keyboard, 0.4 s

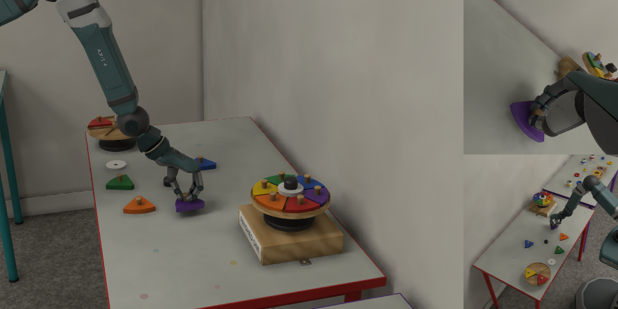R -114 712 1329, 0 100 0, 100 0 4, 4, tips 16 38 124, 24 57 125, 6 56 124. Base. Camera 761, 0 41 91, 100 0 0

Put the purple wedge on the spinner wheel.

> a53 r25 w60 q7 x4
